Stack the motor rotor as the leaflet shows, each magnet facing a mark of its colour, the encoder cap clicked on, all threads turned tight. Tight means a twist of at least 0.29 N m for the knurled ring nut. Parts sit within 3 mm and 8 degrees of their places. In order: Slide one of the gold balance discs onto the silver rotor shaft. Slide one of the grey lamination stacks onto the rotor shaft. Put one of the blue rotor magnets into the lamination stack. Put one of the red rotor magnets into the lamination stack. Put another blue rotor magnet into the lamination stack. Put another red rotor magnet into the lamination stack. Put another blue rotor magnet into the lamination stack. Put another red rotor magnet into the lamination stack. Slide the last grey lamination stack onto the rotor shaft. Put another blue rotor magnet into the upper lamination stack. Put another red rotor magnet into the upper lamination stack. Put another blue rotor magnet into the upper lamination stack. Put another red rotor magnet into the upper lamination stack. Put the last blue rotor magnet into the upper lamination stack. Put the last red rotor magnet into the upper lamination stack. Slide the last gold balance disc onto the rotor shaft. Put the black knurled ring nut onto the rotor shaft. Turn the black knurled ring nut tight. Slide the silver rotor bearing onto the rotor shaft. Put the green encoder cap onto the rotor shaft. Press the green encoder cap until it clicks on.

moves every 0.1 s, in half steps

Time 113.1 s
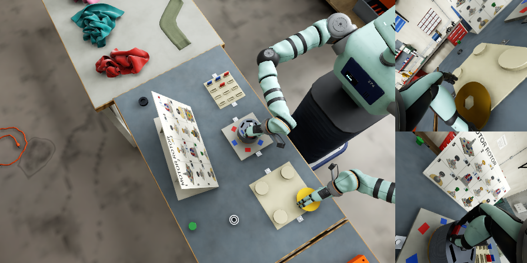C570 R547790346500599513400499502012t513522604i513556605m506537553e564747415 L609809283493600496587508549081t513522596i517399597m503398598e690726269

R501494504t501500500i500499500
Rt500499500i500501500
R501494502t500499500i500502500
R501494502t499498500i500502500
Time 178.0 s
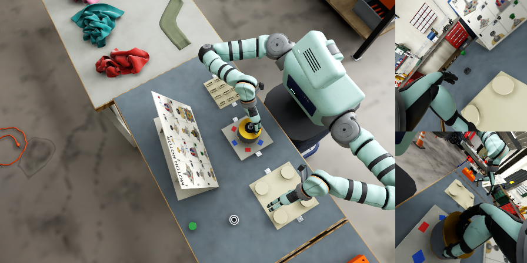C570 R549788360500600501534500406069t513499605i518578605m505584605e503770440 L574789278500600500587500550081t513523596i518399597m503398598e667736275

R478496473
R499494475m499496500
R507496483m499495500
hold
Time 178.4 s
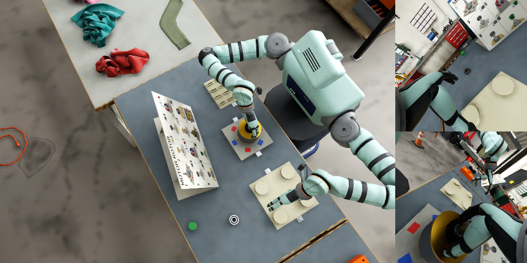C570 R548788355500600501534500406068t513499605i518579605m504580605e503770435 L574789278500600500587500550081t513523596i518399597m503398598e667736275

hold
hold
hold
hold
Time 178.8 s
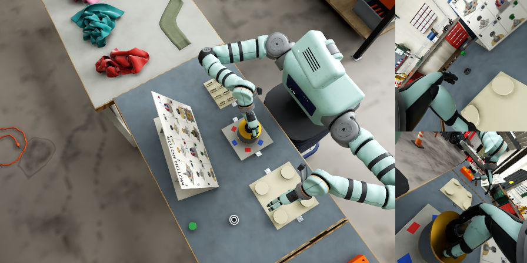C570 R548788356500600500534500406067t513499605i518579605m503579605e503770435 L574789279500600500587500550081t513523596i518399597m503398598e667736275

R496496515e500510515
R486496527e500510529
R469498521499502502500e500508531
R456498510e499510527
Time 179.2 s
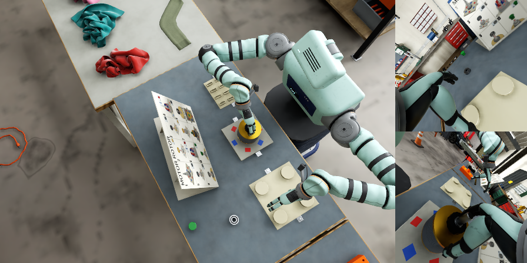C570 R543788359500600500533500406070t513499605i519584604m503579605e503772440 L574789278500600500587500550081t513523596i518399597m503398598e667736275

R455498521500500500500
R463498535i499493501
R482498549i500491502
R505498555i501490502
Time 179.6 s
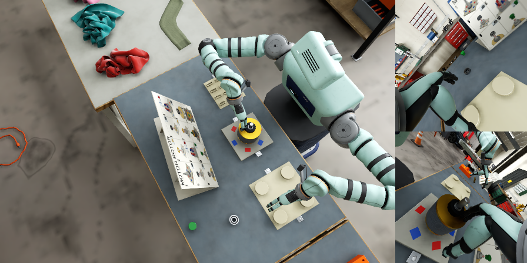C570 R536788366500600499533499406068t513499605i515580605m503579605e503772449 L573789278500600500587500550081t513523596i518399597m503398598e667736275

R530498548
R547498534i502496501
R551496518i501500500
R555498505i500503500
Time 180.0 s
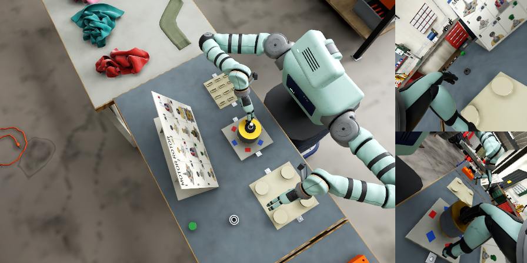C570 R545788373500600499533499406062t513499605i518575606m502572605e504770454 L573788279500600500587500550081t513523596i518399597m503398598e667736275

R550500483i500504499e494502453
R541502464m502509501
R518502451m501512501
R494502446m500512501
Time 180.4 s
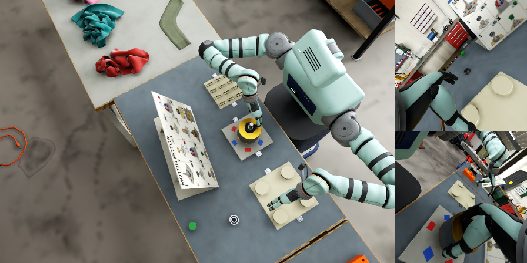C570 R552788365500600500534500406067t513499605i518578605m507579606e503770444 L574788279500600500587500550081t513523596i518399597m503398598e667736275

R471500455m499509500
R457498469m497503499
R452496487m498499499
R450496501m499496500
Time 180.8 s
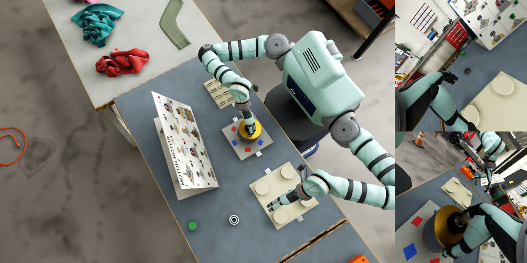C570 R543788359500600500534500406072t513499605i519584604m504584605e503771440 L574789278500600500587500550081t513523596i518399597m503398598e667736275

R455498519m499495500
R465498536i499493502e502512544
R484498550i500491502e505510549
R505498555i501490502m500499500
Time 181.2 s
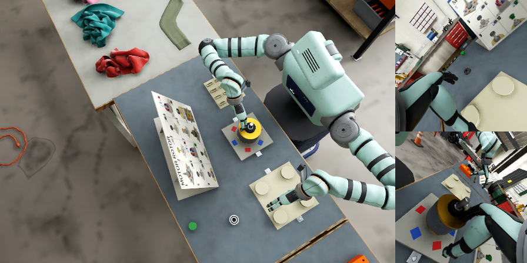C570 R536788366500600500533500406068t513499605i515580605m503579605e504773449 L573789278500600500587500550081t513523596i518399597m503398598e667736275

R528498547i502491501
R546498536
R555496526i501502500
R564498518i501504500
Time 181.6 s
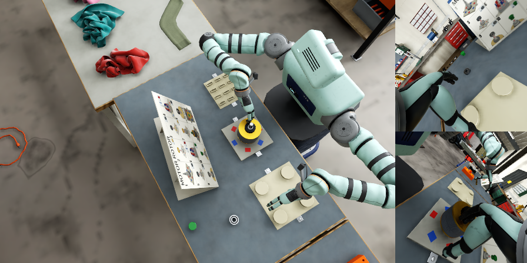C570 R546788374500600499533499406063t513499605i518575606m502575605e504770455 L573788279500600500587500550081t513523596i518399597m503398598e667736275

R561500490i500504500
R549500460m501503501e492502425
R522498442i500501499m501501500e495508422
R497496437e499508435
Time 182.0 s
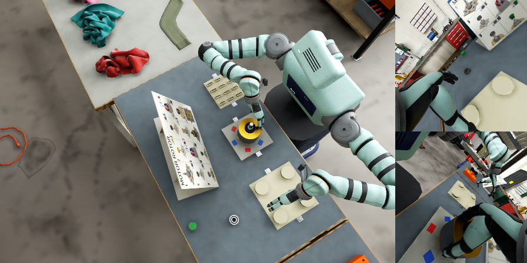C570 R554788364500600500534500406066t513499605i518578605m504578605e503769442 L574789278500600500587500550081t513523596i518399597m503398598e667736275

R474496443e502512457
R461498454i500501500
R472498475
Rm499500500
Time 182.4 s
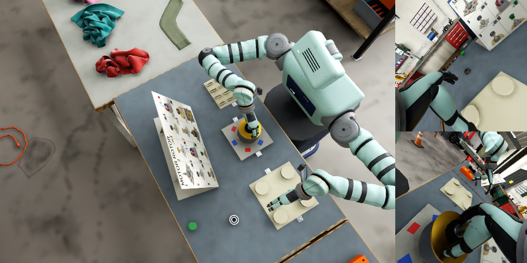C570 R548788355500600500534500406067t513499605i518579605m504579605e503771435 L574789278500600500587500550081t513523596i518399597m503398598e667736275

hold
hold
hold
Rt500502500i500497500m500497500
Rt500508500i500491500m500491500
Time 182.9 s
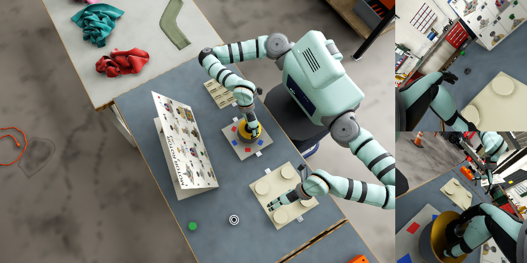C570 R548788355500600500534500406064t513501605i518577605m503577605e503771435 L574789278500600500587500550081t513523596i518399597m503398598e667736275

Rt500511500i500487500m500488500
Rt500511500i500488500m500488500
Rt500510500m500490500
Rt500505500i500498500m500495500
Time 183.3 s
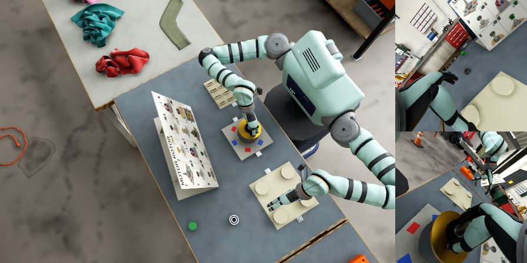C570 R548788355500600500534500406043t513510605i518565605m503565606e503771435 L574789278500600500587500550081t513523596i518399597m503398598e667736275

Ri500496500m500499500
Rt501515497i500489498m501496498
Rt502527494i499482496m501492497
Rt502529492i499481495m500490497
Rt502530492i499479495m500488497
Rt502530492
R499496502500504500500
R499496502500518500500
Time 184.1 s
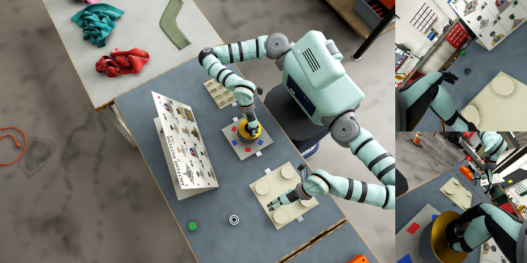C570 R548788355500600500531500405040t513512605i518564605m503564605e503771435 L574789278500600500587500550081t513523596i518399597m503398598e667736275

R499496502500536500500
R499496502500556500500e497466495
R499496502500572500500
R499496502500580500500
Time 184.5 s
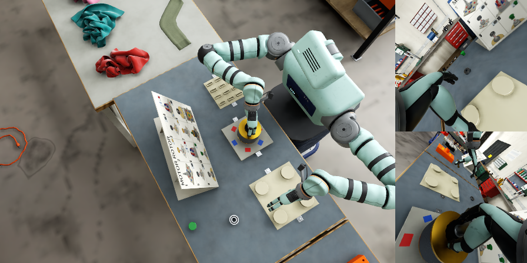C570 R548788355500600500486500401040t511512605i519564605m503565605e503763434 L574789278500600500587500550081t513523596i518399597m503398598e667736275

R499496502500578500500
R498496501498560501500t505528492i498481495m500489497e510442465
R497496503498538501500t508528493i498483495
R496496505500520500500t510527494i498484496
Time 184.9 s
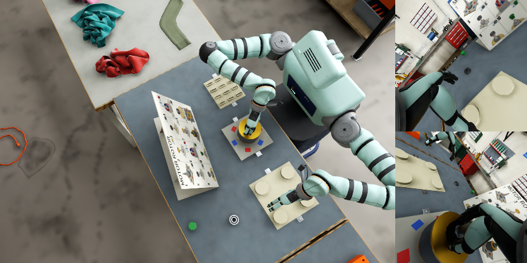C570 R548788355499600499450499413040t508511604i519563605m504565605e504749427 L574789278500600500587500550081t513523596i518399597m503398598e667736275

Ri498485496
Rt509526494m500490497
hold
R501496504500504500500t507528494i498484496m500490498
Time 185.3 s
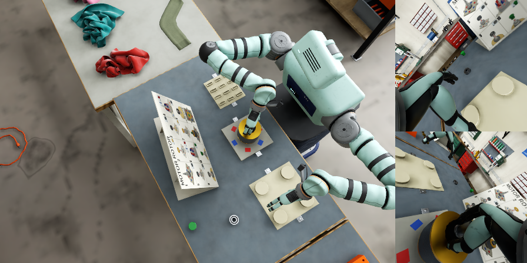C570 R547788355499600500449499414040t512511604i519563605m504564605e505748426 L574789278500600500587500550081t513523596i518399597m503398598e667736275

R501496504501522498500t506529493i498482496
R499496504501542498500
R499496502500544500500
R499496504500538500500
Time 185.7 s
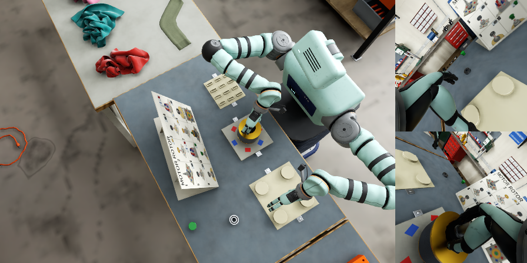C570 R547788355500600499428499430040t511511604i519563606m504564606e507739422 L574789278500600500587500550081t513523596i518399597m503398598e667736275

R499496504500524500500t508527493i498483495
hold
Rt509526494i498484496
Ri498485496m500491497
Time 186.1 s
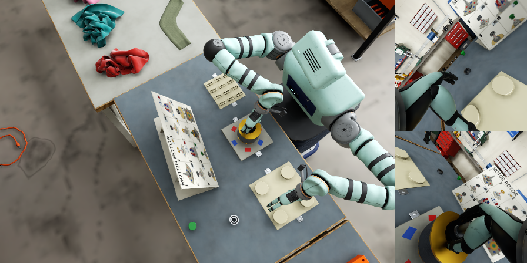C570 R547788355499600499424499435040t511511604i519563605m504564606e509735419 L574789278500600500587500550081t513523596i518399597m503398598e667736275

R501496504501504498500
R501496504501520498500t509527494
R501496504500536500500e520464472
R501496502500528500500t509529493i498483496m499490498
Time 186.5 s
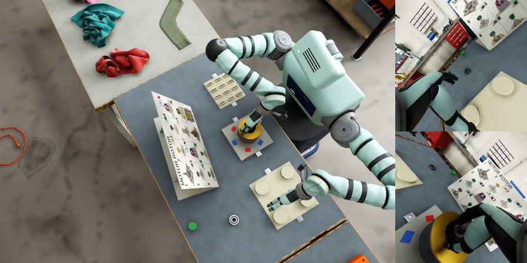C570 R547788355499600499415499448040t512511604i519563605m504564605e512731417 L574789278500600500587500550081t513523596i518399597m503398598e667736275

Rm499490497
Rt509530492
Rt510529493m500489497
R501496504500506500500
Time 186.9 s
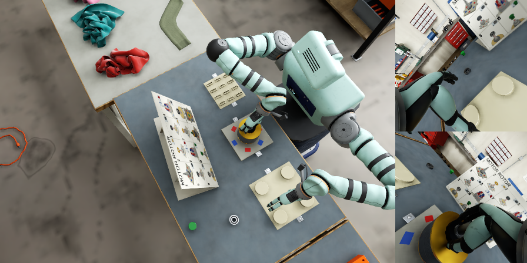C570 R547788355500600499414500449040t513511604i520563605m503564605e512730416 L574789278500600500587500550081t513523596i518399597m503398598e667736275

R501496504500522500500
R501496504500536500500t509528494m501490498
R501496504500528500500
hold
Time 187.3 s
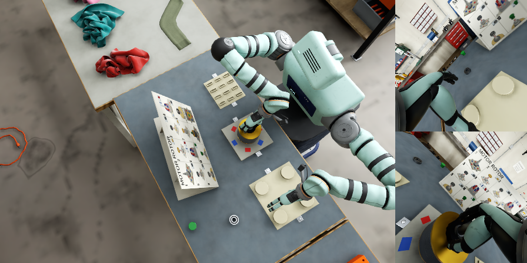C570 R547788355499600500406499465040t511511605i520563606m503565606e517724412 L574789278500600500587500550081t513523596i518399597m503398598e667736275

Rt511526494i496484496
Rt512525494m500490497
R501496504500506500500i496485496
R501496504500522500500t512525494e522468489
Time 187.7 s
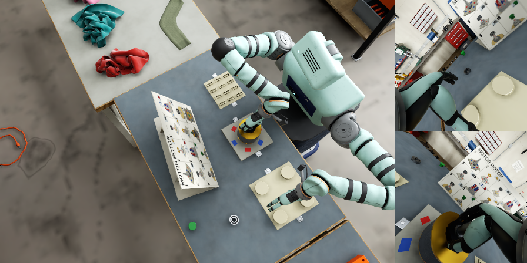C570 R547788355500600500405499468040t512511605i519563605m503564605e517724412 L574789278500600500587500550081t513523596i518399597m503398598e667736275

R500496506501536498500e547442482
R501496502500528500500t511527494i498483496e539452486
Rt511528493i498482496
hold
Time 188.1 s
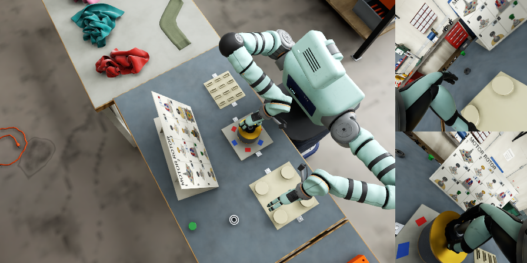C570 R547788355500600500402500482040t511511604i517564605m503563605e524715410 L574789278500600500587500550081t513523596i518399597m503398598e667736275

hold
R502498501500522500500e547452488
R502498501500538500500e586420480
R502496501500528500500t513528493e562450486
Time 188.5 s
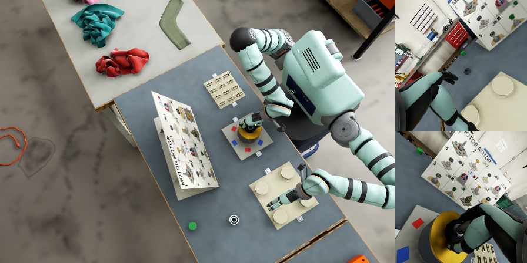C570 R547788355499600500400499497040t509511604i517564606m503564605e534706408 L574788279500600500587500550081t513523596i518399597m503398598e667736275

hold
hold
Rt516528493i499482495
R502496501t511522496i499486497m500493498 L499496502t500498502i500501501m500503502
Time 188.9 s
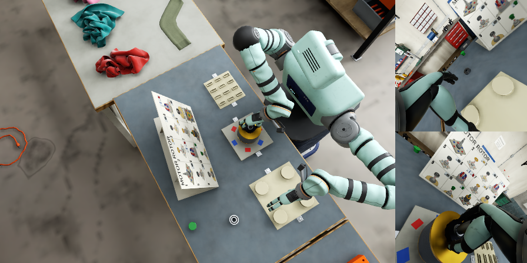C570 R547788356500600500400500498040t510511604i518564605m503564605e536704408 L574789278500600500587500550081t512523596i518399597m503398598e667736275

Rt504507500i499495500m500498500 L490492497500502500500t500492505i500507504m500509505
R502494501t500499500i500501500m500501500 L477490492500504500500t500488507i500510507m500512507
Rt500499500i500501500m500501500 L455504483500508500500i500510506m500512505
R501494502t500499500i500502500m500502500 L434524475500510500500t500493504i500511505m500512503
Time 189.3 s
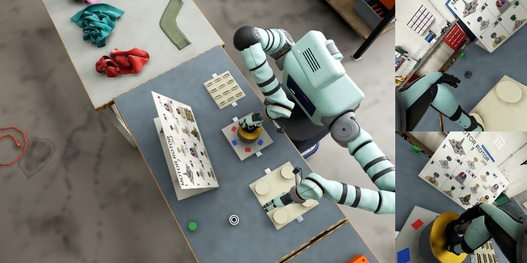C570 R547788355500600500400500499045t509509604i518566606m503566605e536704408 L566789275501600501589499545081t512512603i518409603m503412605e662740271

R499494502t500498500i500502500m500502500 L417536471499512502500t500492503i500513503m500511501
R501494502t501495500i500505500m500505500 L407540468498516501500t500489501m500512500
R501494504t503491500i500510500m500510500 L404542465498516501500t500490501i500510500m500505500
R501490504t503493500 L404542465498516501500t500490500i500503500m500505500
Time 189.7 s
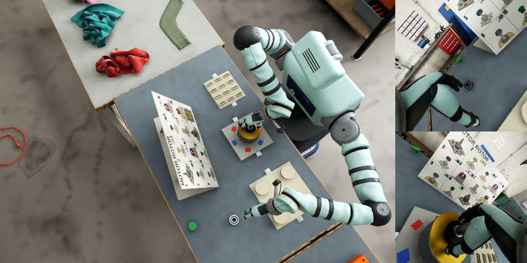C570 R547787355500600500400500500059t511502605i518574606m503573606e537703408 L545799267501600501594499535064t512500605i518423606m503423605e643753264

R501476502t502497500m501505500 L412538467498514501500t500496500i500503500m500503500
R501462502t501500500 L421534472499512502500t500496500i500503500
R503450505t501501500 L439534479499510502500t500497500
R500442506m500501500 L458534486497508503500t500499500i500500499
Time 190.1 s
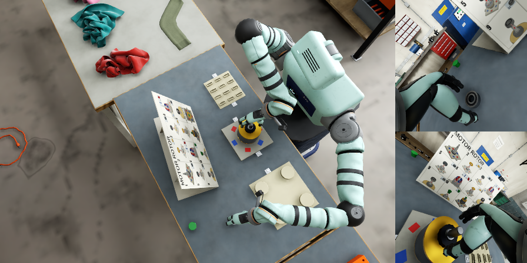C570 R547779355500600500400500499063t512501605i518576606m504576606e538700412 L530808261501600501596499526057t512495605i518426606m503426605e627764264

R492438514 L477528494t500498500i500500499m500501500
R478440527500496500500 L492522498t501493500i500504500m500503500
R451458551500490500500e455508581 L499512502t501500500i500501500m500501500
R428478573500486500500e434528604 Lt500502500e496498501
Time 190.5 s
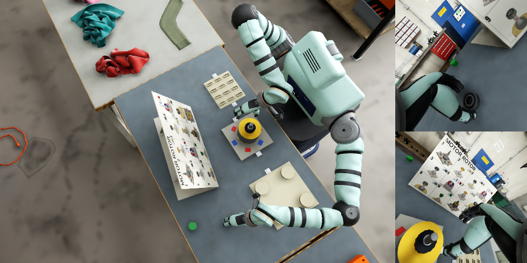C570 R539768363500600500400500494063t513501605i518577606m503577606e535697426 L528812260500600500597500525052t513493605i518428605m503427605e624767265

R416486587500484500500e436540619 Lm500499500
R415488589500484500500e448550627
R419488590502484501500e462560631
R423490591501486502500
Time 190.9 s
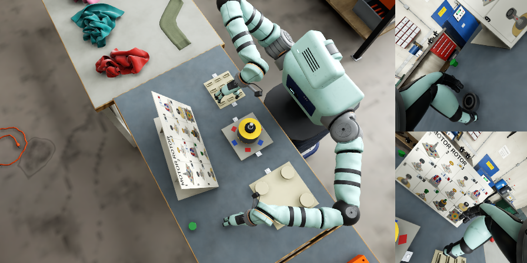C570 R520766382501600499402501482063t513501605i518577606m503577606e523708455 L528812260500600500597500526055t513495605i518427605m503427605e625766265

R426492594501486502500
R427494598502484501500
R430496601500484500500
R436498603499486502500
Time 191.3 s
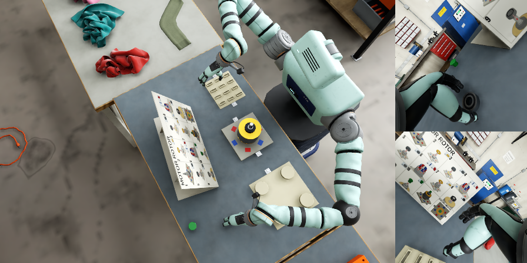C570 R504765404501600499405500470063t513501605i518577606m503577606e526724484 L527812260500600500597500526056t513495605i518427605m503427605e625766265

R440502604501486502500
R443504607502486501500
R447504608502486501500
R452504607501486502500
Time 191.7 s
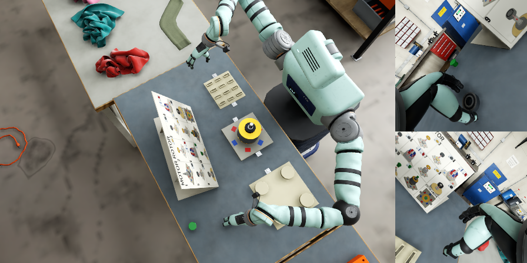C570 R491767427500600499408500460063t513501605i518577606m503577606e541738503 L528812260500600500597500526056t513495605i518427605m503427605e625766265

R452506605501486502500e553542540
R456506600502488501500e538540527
R462504585502490501500
R469504568502492501500
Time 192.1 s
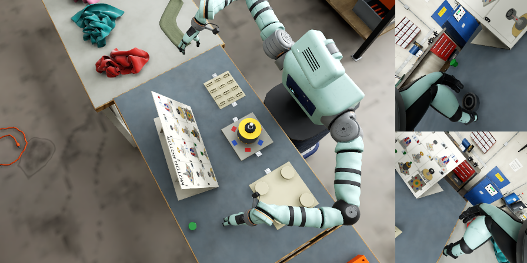C570 R481769448500600499412500452063t513501605i518577606m503577606e551746510 L527812261500600500597500526056t513495605i518427605m503427605e625766265

R479502546502494501500
R490498530502496501500
R496496515
hold
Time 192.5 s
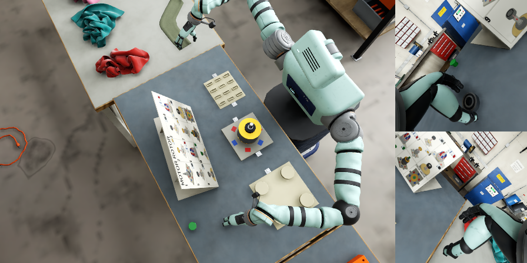C570 R479769454500600500413500450063t513501605i518577606m503577606e553747511 L527812260500600500597500526056t513495605i518427605m503427605e625766265

hold
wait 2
R504498499
R505498497
R502496499
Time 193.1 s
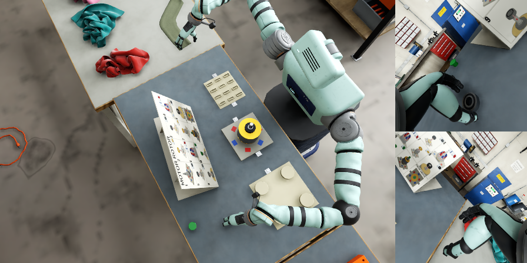C570 R479769453500600500413500450063t513501605i518577606m503577606e553747511 L527812260500600500597500526056t513495605i518427605m503427605e625766265

hold
hold
L502506501
L502516501
L502518501
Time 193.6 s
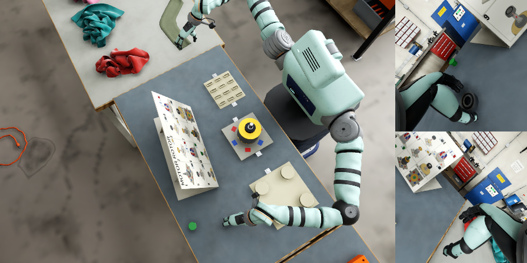C570 R479769453500600500413500450063t513501605i518577606m503577606e553747511 L527814260500600500597500526056t513495605i518427605m503427605e624767265

L502512501t500498500i500504500m500503500
L502506501t500496500i500506500m500505500
Li500506500m500505500
Lt500496500i500505500m500505500
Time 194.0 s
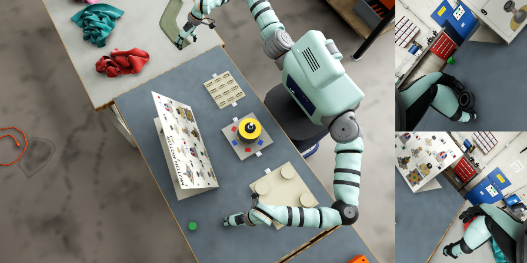C570 R479769453500600500413500450063t513501605i518577606m503577606e553747511 L527816260500600500597500526048t513492605i518432605m503431605e624768265

Lt500496500i500505501m500505500
Lt500496500i500505501m500505500
Lt500496500i500505500m500505500
Lt500496500i500507500m500505500
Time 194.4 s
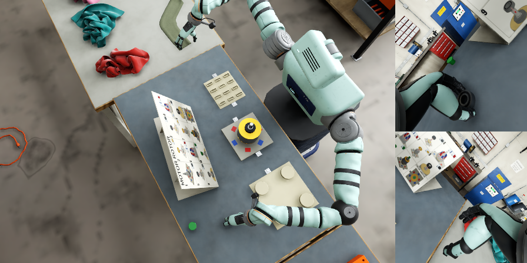C570 R479769453500600500413500450063t513501605i518577606m503577606e553747511 L527816260500600500597500526038t513488605i518438606m503437605e624768265

Lt500496500i500507500m500505500
Lt500500499i500501500m500505500
Lt500497500i500504499m500501500
Lt500489499i499508498m500502499
